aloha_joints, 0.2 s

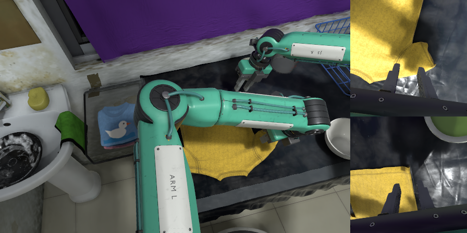R joints 94 30 -110 75 -69 64 41, 700 -144 818, -1 27 -96, -4 -96 -27, 30. L joints 97 -5 -105 98 82 -82 -73, 468 -137 838, 24 10 -97, 5 -99 -9, 33. Torso joints 541. Base. Camera 205 209 1536, 52 -9 -85, -25 -97 -6
[1.698, -0.088, -1.838, 1.714, 1.437, -1.433, -1.280, 0.30, 1.645, 0.521, -1.913, 1.317, -1.204, 1.111, 0.720, 0.28, 0.541, 0.000, 0.000, 0.000]

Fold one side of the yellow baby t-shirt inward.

[1.681, -0.167, -1.842, 1.627, 1.440, -1.448, -1.344, 0.30, 1.645, 0.521, -1.913, 1.318, -1.205, 1.109, 0.722, 0.28, 0.541, 0.000, 0.000, 0.000]
